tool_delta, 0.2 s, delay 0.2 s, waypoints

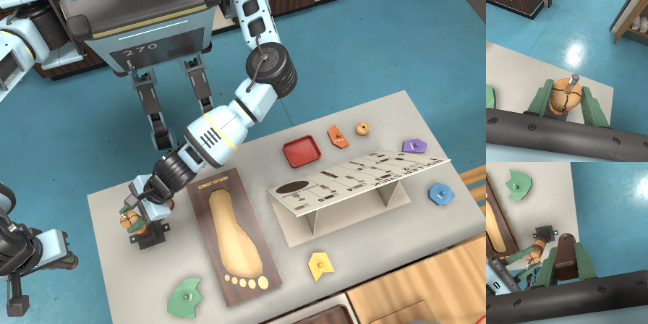R -372 713 67, 0 100 1, -91 0 -41, 25. L -288 849 179, -67 65 -37, -49 0 87, 43. Base. Camera 1052, 0 93 37, 100 0 0

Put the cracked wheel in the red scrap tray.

R500500500500500500490 L528500475500500500482 B500500500
